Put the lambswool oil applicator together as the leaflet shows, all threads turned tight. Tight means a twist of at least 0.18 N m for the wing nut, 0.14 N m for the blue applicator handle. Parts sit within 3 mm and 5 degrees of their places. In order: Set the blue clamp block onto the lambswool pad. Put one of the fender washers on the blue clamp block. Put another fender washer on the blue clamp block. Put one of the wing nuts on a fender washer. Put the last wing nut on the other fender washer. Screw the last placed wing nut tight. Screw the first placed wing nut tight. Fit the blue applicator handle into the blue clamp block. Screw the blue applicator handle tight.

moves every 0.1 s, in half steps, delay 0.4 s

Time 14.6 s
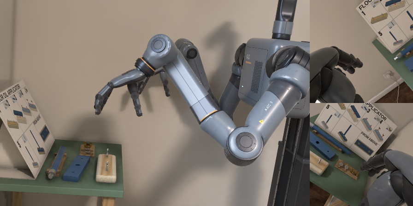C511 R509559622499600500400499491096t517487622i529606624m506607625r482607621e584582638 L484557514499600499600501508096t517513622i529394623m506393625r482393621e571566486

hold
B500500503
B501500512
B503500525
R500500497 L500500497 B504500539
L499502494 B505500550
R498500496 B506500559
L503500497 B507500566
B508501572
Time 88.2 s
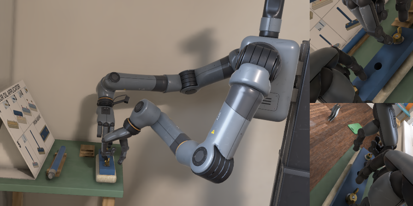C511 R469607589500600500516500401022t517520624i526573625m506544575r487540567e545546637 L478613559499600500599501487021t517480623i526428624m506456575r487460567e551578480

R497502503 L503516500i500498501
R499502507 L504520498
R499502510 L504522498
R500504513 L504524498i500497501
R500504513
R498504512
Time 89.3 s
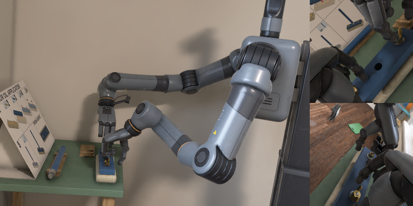C511 R470607592500600500516500401022t517520624i526573625m506544575r487540567e546547639 L478613559497600502599503487021t517480623i526428625m506456575r487460567e552578479

R498506512 Li501495501
R498508509
R498508506 Li501494501
R496510505
R496512505
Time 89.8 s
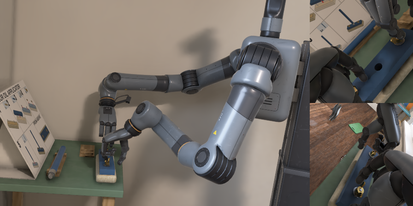C511 R470608595500600500516500401022t517520624i526573625m506544575r487540567e547547640 L478613559497600502599504487021t517480623i526429625m506456575r487460567e552578479

R496514502 Li501494500
R496514502 Li501493500
R496514502
R497514500
R497514500
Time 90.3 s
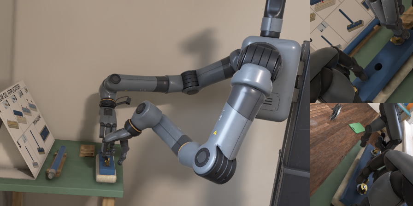C511 R471610596500600500516500401022t517520624i526573625m506544575r487540567e547547639 L478613559497600502599504487021t517480623i526429625m506456575r487460567e552578479

R496514502 L503526500i501494502
R496514502
R496514502
R496502502
hold
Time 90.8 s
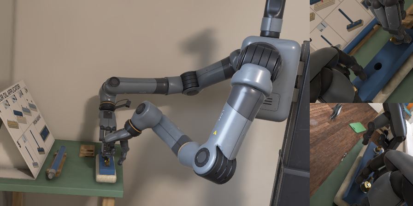C511 R471613596500600500516500401022t517520624i526573625m506544575r487540567e547548638 L478613559497600502599503487022t517480623i526427624m506456575r487460567e552578479

hold
hold
Li501493502
hold
R495498503
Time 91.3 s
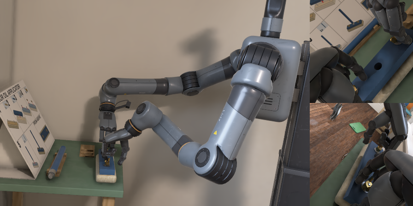C511 R471613596500600500516500401022t517520624i526572625m506544575r487540567e547548638 L478613559497600502599504487021t517480623i526428625m506456575r487460567e552578479

R493488505
R492486501
R492494488
R489500478 Li501492501
R482504477
R476504485
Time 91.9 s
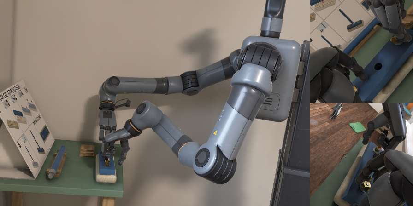C511 R470611596499600500516500401022t517520624i526572625m506544575r487540567e547547639 L478613559496600502599504487021t517480623i526428625m506456575r487460567e552578479

R471504491
R467504502
R467504509
R473504519500500500500
R481504529
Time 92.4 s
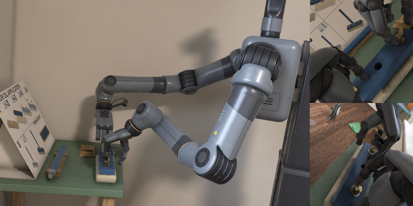C511 R467611592500600500516500401022t517520624i526573625m506544575r487540567e543546633 L478613559496600502599504487022t517480623i526427625m506456575r487460567e552578479

R490504531
R500504531i500495499
R510504529i500494499
R520504522i500494499 Li501493500
R525504513i500495500
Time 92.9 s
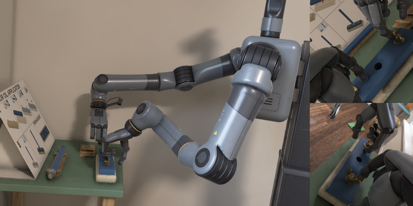C511 R462611596500600500517500401024t517520624i526577625m506544575r487540567e539542628 L478613559497600502599504487022t517480623i526427625m506456575r487460567e552578479

R527506502 Li501492501
R525506489
R518504478i500502500
R506504474i501504501
R496504471i501505501
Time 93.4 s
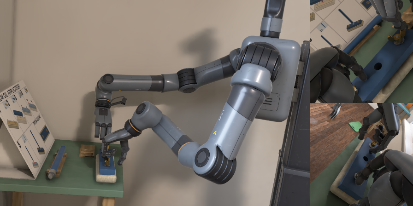C511 R467611600499600500516500401020t517520624i525568624m506544575r487540567e545546636 L478613559497600502599503487022t517480623i526427624m506456575r487460567e552578479

R486504473i501506501
R478504479i501506501
R472504487i501506500 Li501493502
R467504496i501505500
R466504506
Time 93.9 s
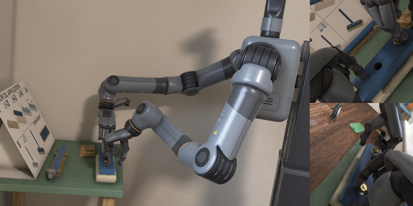C511 R469611594500600500517500401020t517520624i526569625m506544575r487540567e546548636 L478613559497600501599504487022t517480623i526427624m506456575r487460567e552578479

R470502517
R477504525i500499500
R488504529i500497500
R497504531i500495500
R507504529i500493500
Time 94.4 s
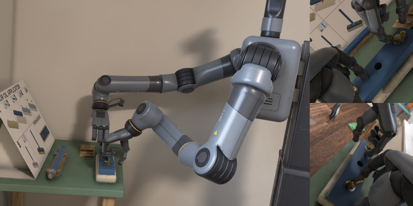C511 R463611593500600500517500401024t517520624i526578625m506544575r487540567e539544628 L478613559497600502599504487022t517480623i526427625m506456575r487460567e552578479

R512506523i499492499 L501528498
R510506516i499491499
hold
hold
hold
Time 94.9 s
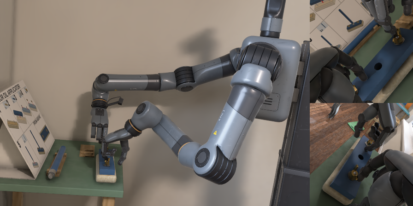C511 R463611599499600500516500401023t517520624i526575625m506544575r487540567e541544631 L478613559497600502599504487021t517480623i526428625m506456575r487460567e552578479

R510504501e512504520
R522506502i500501500e523510535
R525506498i500502500
R523506488i500503500
R514504477i501504501
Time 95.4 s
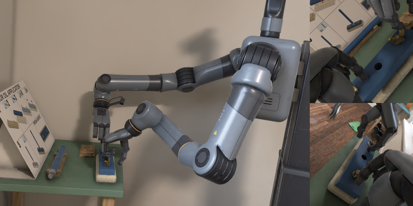C511 R465611599500600500516500401020t517520624i526569625m506544575r487540567e542544633 L478613559497600502599504487022t517480623i526428625m506456575r487460567e552578479

R505504473i501505501
R495504472i501506501
R485504474
R474504481i501505501
R468504489i500504500
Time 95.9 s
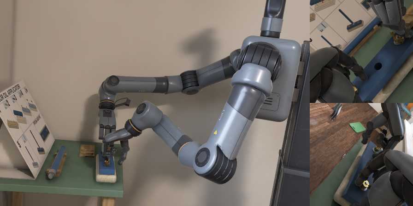C511 R470611596500600500517500401020t517520624i526570625m506544575r487540567e547547638 L478613559496600502599504487022t517480623i526427625m506456575r487460567e552578479

R467502499
R468502507
R475504518i500499500
R480504525i500497500
R488504529i500496500
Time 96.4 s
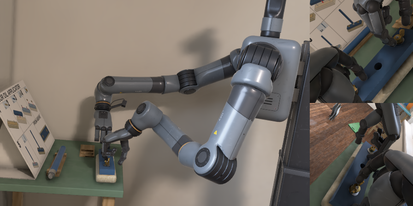C511 R465611592500600500517500401024t517520624i526576625m506544575r487540567e541545631 L478613559496600502599504487022t517480623i526427625m506456575r487460567e552578479

R498504530i500494500
R510504529i499493499
R518506525i499492499
R526508516i499492499 Li501492501
R529506503
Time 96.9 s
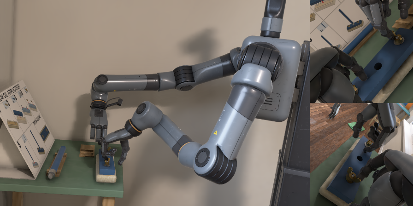C511 R462611597499600500517500401025t517520624i526579626m506544575r487540567e539542628 L478613559497600502599504487022t517480623i526427625m506456575r487460567e552578479

R526504491
R520504483i500501500
R509504476i500503501
R499506473i501505501
R490506471i501506501
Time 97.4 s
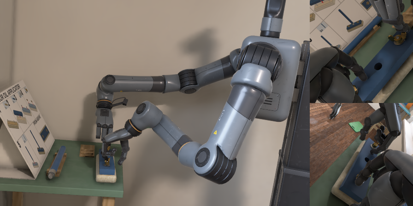C511 R468611599499600500516500401020t517520624i525567624m506544575r487540567e546547637 L478613559497600502599504487022t517480623i526427625m506456575r487460567e552578479

R481504476i501507501
R472504484i501506501
R467504493i501505500
R466504503
R469502513
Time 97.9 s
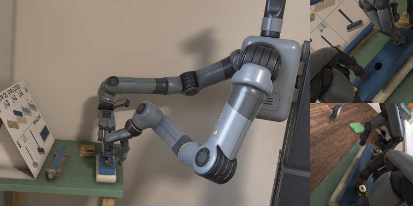C511 R469612593500600500517500401021t517520624i526570625m506544575r487540567e545548635 L478613559497600502599504487022t517480623i526427625m506456575r487460567e552578479

R476504522
R485504527i500497500
R496504530i500496500
R504504529i500494500
R514504527i499492499
